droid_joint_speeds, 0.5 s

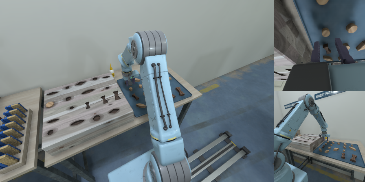R joints 12 37 6 95 -19 56 -20, 596 -79 74, 1 0 -100, 0 -100 0, 38. Torso joints 399. Base. Camera 13 148 629, 63 -32 -71, -45 -89 0

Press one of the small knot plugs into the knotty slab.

[0.01, 0.03, 0.00, 0.01, 0.01, -0.05, 0.00, 0.47, 0.000, 0.000, 0.000, 0.000]
